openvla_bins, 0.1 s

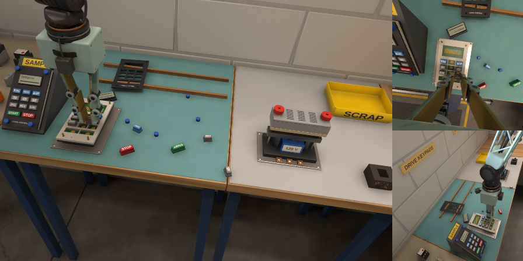R -292 -45 851, -6 71 70, 99 13 -5, 21. Camera 669, 6 -71 -70

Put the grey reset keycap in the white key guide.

128 128 128 128 128 128 22
